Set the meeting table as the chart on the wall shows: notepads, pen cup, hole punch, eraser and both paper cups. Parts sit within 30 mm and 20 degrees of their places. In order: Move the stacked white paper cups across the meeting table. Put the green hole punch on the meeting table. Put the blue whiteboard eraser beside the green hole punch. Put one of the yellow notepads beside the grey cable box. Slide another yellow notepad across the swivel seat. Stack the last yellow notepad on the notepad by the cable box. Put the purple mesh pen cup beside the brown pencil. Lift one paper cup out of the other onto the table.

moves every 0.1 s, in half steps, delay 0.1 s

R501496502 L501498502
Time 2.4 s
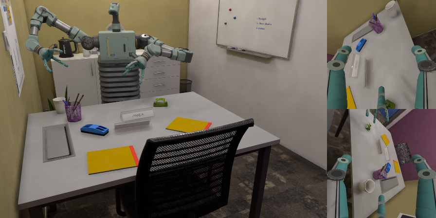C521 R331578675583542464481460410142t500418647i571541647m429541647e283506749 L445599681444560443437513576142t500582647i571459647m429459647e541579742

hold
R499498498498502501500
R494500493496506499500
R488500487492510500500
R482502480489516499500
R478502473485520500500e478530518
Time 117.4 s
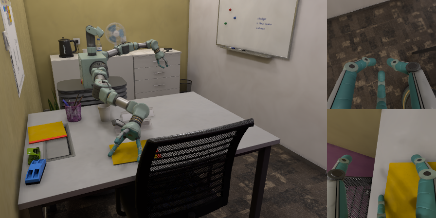C521 R457641501472546416515589544142t500419647i571540647m430540647e417599590 L504625881550587504551475418030t500523647i520489647m480488647e409580852

hold
R524500519500498500500
R547500537
R570500554500496500500
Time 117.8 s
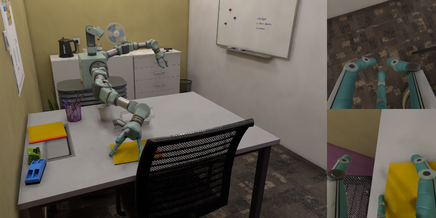C521 R459641502472546416514589544142t500419647i571540647m430540647e418599590 L504625881550587505551475418030t500523647i520489647m480488647e409580852

R576500560i498504499
R579500562501496498500m498506498
R581500563
R581500563502496499500m498506499
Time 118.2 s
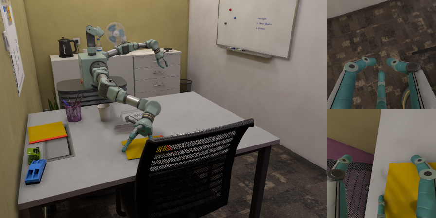C521 R474641514474546415514589544142t500419647i570540646m430540646e427598593 L504625881550587504551475418030t500523647i520489647m480488647e409580852

R582500565500496500500
R581500563500496500500i499504500
R579500564500496500500
R581500563502496499500m499506498
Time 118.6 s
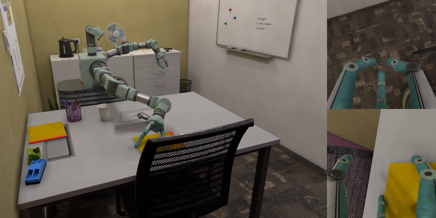C521 R488640524476546414512589544142t500419647i570541646m429540647e438597598 L504625881550587505551475418030t500523647i520489647m480488647e409580852

R582500565
R582500565502496499500e577496548
R580500566e579496555
R578500566500496500500i499503500e576498558
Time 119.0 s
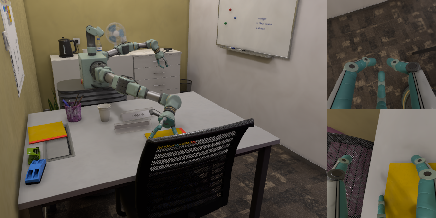C521 R501640534477546414512589545142t500419647i570541646m430540647e447597603 L504625881550587505551475418030t500523647i520489647m480488647e409580852

R578500566500496500500
R573500572
R566502577502496499500
R558502584
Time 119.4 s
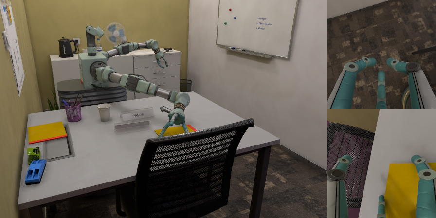C521 R514640546479546414511589545142t500419647i570541647m430541647e459596613 L504625881550587505551475418030t500523647i520489647m480488647e409580852

R551502590i499502500
R540500595
R531500599
R523500600m500505499
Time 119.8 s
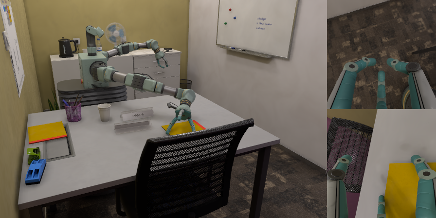C521 R524640563480546414511589545142t500419647i570541647m429541646e467597622 L504625881550587505551475418030t500523647i520489647m480488647e409580853

R517502603m500504499e525490531
R513502602
R513502604i500503499
R513500602
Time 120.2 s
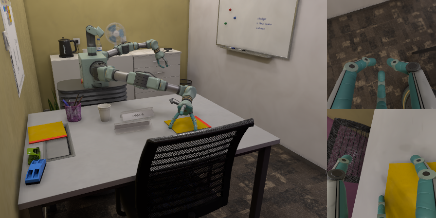C521 R526640578480546414511589545142t500419647i569540647m429541646e469595625 L504625881550587505551475418030t500523647i520489647m480488647e409580853

R512500600m501504499
R509500589i501503499
R507502573500502500500i501503499
R504502545
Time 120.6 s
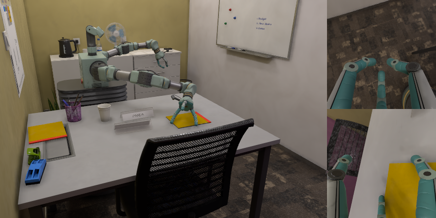C521 R529640595480546414511589545142t500419647i570540647m430541646e473594631 L504625881550587504551475418030t500523647i520489647m480488647e409580853

R500502523m500503500
hold
hold
hold
R492482492t500508500i493497500m508496500 L497498495
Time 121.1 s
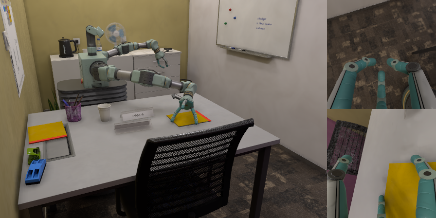C521 R529640599479546414511589545142t500419647i570540647m430541647e475594634 L504625881550587504551475418030t500523647i520489647m480488647e409580853

R490460484t500512500i489495500m510494500 L498498492
R490428484502498499500t500510499i490494500m510494500 L497498488500498500500
R494414502501494498500t500507500i491494500m509494500 L497496488
R505430540504482493500t500505500i491494500m509494500 L496496486
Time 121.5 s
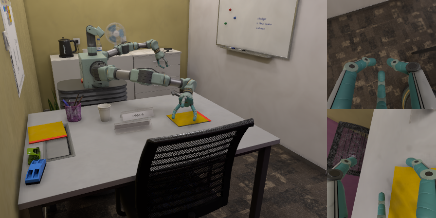C521 R529631597481547414511588546119t500432647i558534647m442534647e472588630 L504625880549587505552475418030t500523647i520489647m480488647e408580853

R514462575505470488500t500505500i490494500m509494500 L498498486500498500500
R523492600508462485500t500506500i490494500m509494500 L498498484500496500500
R524504605508460485500t500507500i490494500m510494500 L498498484
R527508607510462485500t500508500i490494500m510494500 L499498482
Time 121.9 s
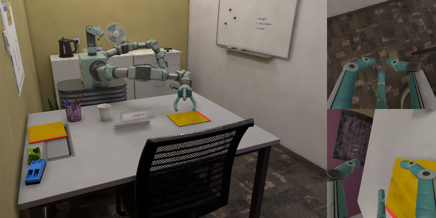C521 R532627609499551414509586551098t500438647i547527647m452528647e471584628 L504625877549587506553475419030t500523647i520489647m480488647e407579854

R525508607513462486500t500509500i490494500m510495500 L499498482499498498500
R525510607515460488500t500509500i490494500m510494500 L501498479499496498500
R525510607516460490500t500509500i489494500m511494500 L501498479
R527508607516460490500t500508500i489494500m511494500 L500498477500496500500
